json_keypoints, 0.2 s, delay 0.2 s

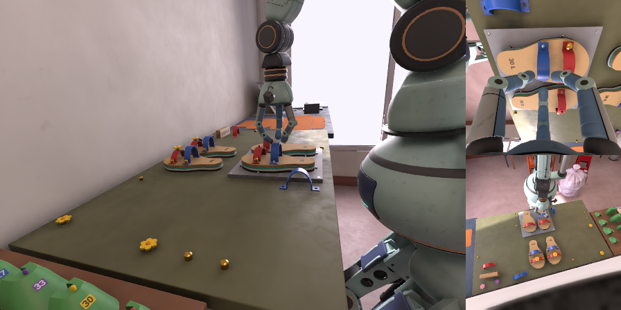R 267 -78 100, 1 0 -100, 85 -53 1, 28, tips 0 -24 146, 19 12 147, -17 9 145. Base. Camera 161 571 254, 33 -90 -29, -94 -32 -8
{"arm": {"points": [265.8, -78.2, 220.2, 246.5, -65.3, 100.0, 287.5, -90.8, 100.4], "thumb": [0.0, -24.4, 146.3], "index": [19.3, 11.9, 146.8], "middle": [-16.9, 9.5, 145.3]}, "base": [0.0, 0.0, 0.000]}

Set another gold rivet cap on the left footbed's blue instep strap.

{"arm": {"points": [266.1, -78.3, 224.7, 245.4, -64.6, 104.5, 289.1, -91.7, 104.9], "thumb": [0.0, -23.7, 146.3], "index": [20.4, 12.2, 146.8], "middle": [-19.7, 10.9, 146.3]}}
